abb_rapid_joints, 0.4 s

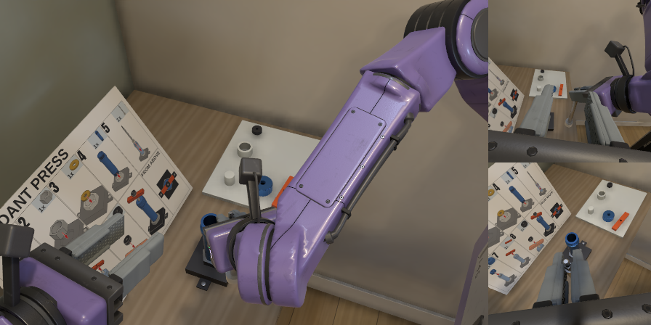R joints 136 -14 68 86 -38 -119 -13, 461 56 313, 55 -50 -67, -67 -75 1, 11. L joints 158 50 20 94 45 -86 112, 495 198 441, 0 -95 -31, -100 0 0, 42. Torso joints 769. Base. Camera 256 383 871, 32 -58 -74, -88 -48 -1
T_ROB_R: MoveAbsJ [135.8,-13.5,67.9,85.9,-37.8,-119.3,-12.8], vmax, fine, tool0;
T_ROB_R: g_MoveTo 10.7;
T_ROB_L: MoveAbsJ [158.4,50.2,20.1,93.6,45.1,-86.5,112.2], vmax, fine, tool0;
T_ROB_L: g_MoveTo 41.8;
Set_torso [769.2];
Set_base [0.0,0.0,0.0];

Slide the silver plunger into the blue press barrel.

T_ROB_R: MoveAbsJ [132.5,-6.8,65.2,87.2,-45.3,-116.5,-18.1], vmax, fine, tool0;
T_ROB_R: g_MoveTo 6.5;
T_ROB_L: MoveAbsJ [158.5,50.3,20.0,93.7,45.1,-86.5,112.2], vmax, fine, tool0;
